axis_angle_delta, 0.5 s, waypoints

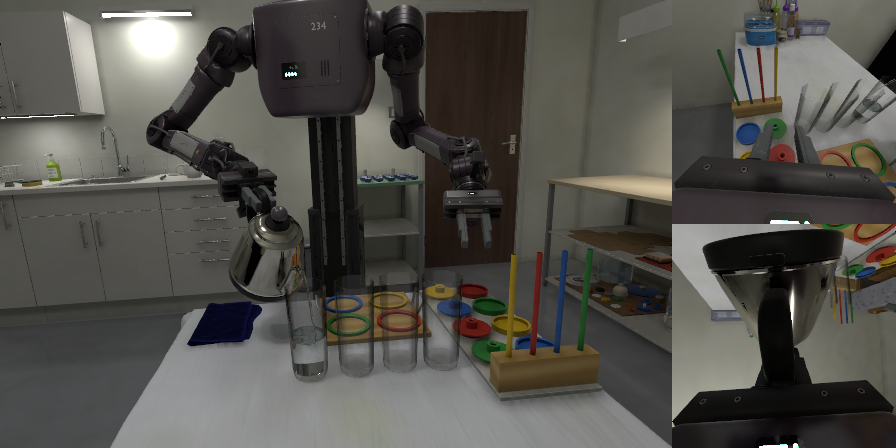R 430 -16 273, 70 65 -30, -68 73 0, 18. L 355 375 188, 84 1 -55, 1 -100 0, 30. Base. Camera 1125 280 395, -95 -22 -22, -21 98 -4

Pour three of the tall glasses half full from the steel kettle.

right position: -0.1 0.0 0.3; rotation: 0.66 -0.75 -0.01 0.7; gripper: 0.0
left position: 0.0 0.0 0.0
base: 0.0 0.0 0.0
